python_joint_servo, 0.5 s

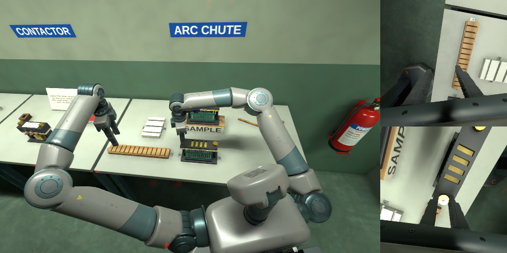R joints 121 -7 -99 77 -57 86 -8, 520 175 149, 0 0 -100, -100 4 0, 24. L joints -17 128 34 89 126 -101 -70, 498 482 278, 0 0 -100, 100 0 0, 60. Torso joints 565. Base. Camera -109 203 923, 68 -8 -73, -18 -98 -6
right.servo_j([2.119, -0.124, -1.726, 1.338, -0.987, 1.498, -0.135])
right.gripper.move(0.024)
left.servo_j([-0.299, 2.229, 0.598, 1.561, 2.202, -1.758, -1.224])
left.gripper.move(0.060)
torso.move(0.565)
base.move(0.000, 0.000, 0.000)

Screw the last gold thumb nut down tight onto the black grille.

right.servo_j([2.253, -0.161, -1.913, 1.333, -0.791, 1.370, 0.925])
right.gripper.move(0.018)
left.servo_j([-0.300, 2.229, 0.598, 1.561, 2.202, -1.759, -1.225])
